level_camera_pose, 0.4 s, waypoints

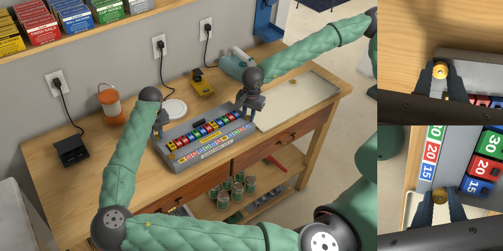R 219 996 1005, 0 100 0, -87 0 49, 23. L -163 997 905, 0 100 0, 89 0 45, 23. Base. Camera 1066, -2 72 70, 100 3 0
R555749501500600500413500549023 L459749476500600500589500545023 B500500500

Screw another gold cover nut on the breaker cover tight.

R555749501500600500428500569038 L459750476500600500598500520038
